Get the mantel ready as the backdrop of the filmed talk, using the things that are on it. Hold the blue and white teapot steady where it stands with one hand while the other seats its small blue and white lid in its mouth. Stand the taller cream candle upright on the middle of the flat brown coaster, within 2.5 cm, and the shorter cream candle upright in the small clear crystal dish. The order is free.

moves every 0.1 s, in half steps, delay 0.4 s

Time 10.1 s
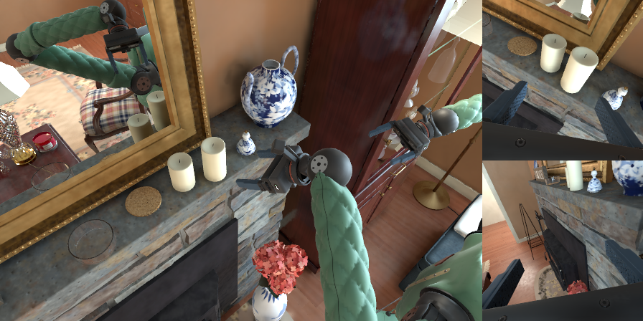C550 R608701433408521468466496594110e775695497 L503666386428555542549497587092e555676241

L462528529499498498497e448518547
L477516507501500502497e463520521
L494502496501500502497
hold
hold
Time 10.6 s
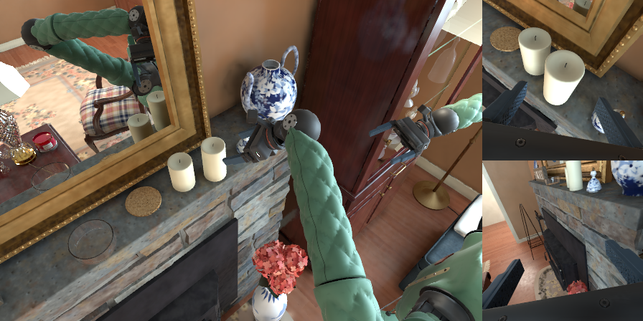C550 R608701434408521468466496594110e776695497 L492673407430565530539500592092e554661266

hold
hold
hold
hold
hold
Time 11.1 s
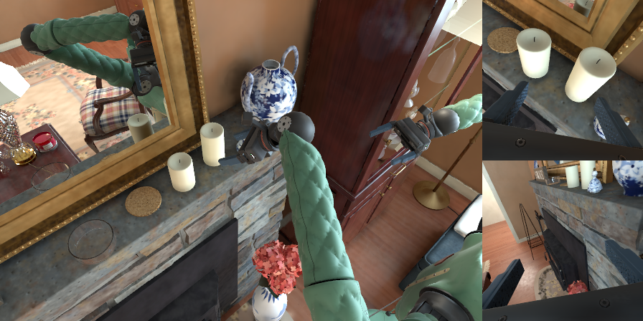C550 R608701433408521468466496594110e776695497 L490674407429564530539500592089e549664268

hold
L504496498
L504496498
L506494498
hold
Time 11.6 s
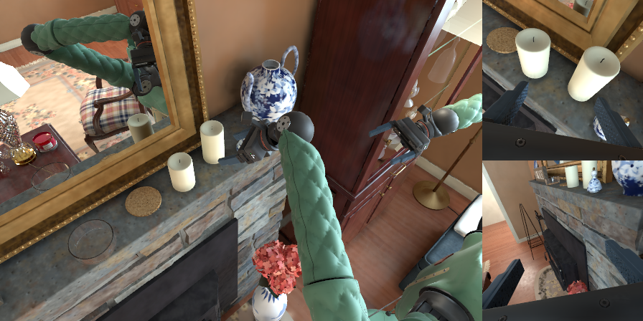C550 R608701433408521468466496594110e776695497 L490675407429564530539500592089e549664268

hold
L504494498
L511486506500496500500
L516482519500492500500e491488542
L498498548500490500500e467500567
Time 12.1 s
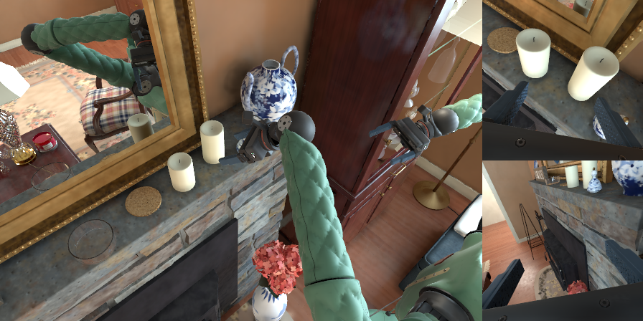C550 R608701433408521468466496594110e776695497 L490674407429564530539500592089e550664268

L466524570500490500500e446516589
L451536576500490500500e451514591
L450538568502492499500e454518584
L456534546e454528562
L462532522e462530539
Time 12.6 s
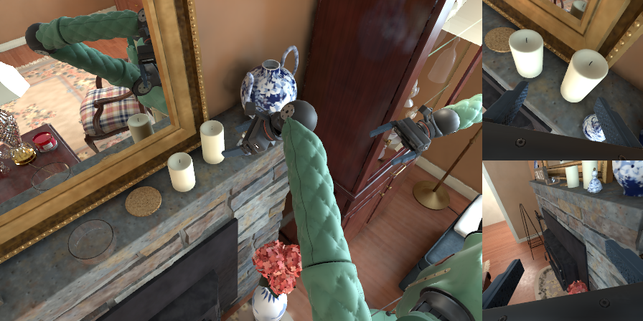C550 R609701433408521468466496594110e776695497 L492672412428564527535500594089e548662275

L469524508501500502500e475520528
L476518504
R501498497 L484514504
L487512505
hold
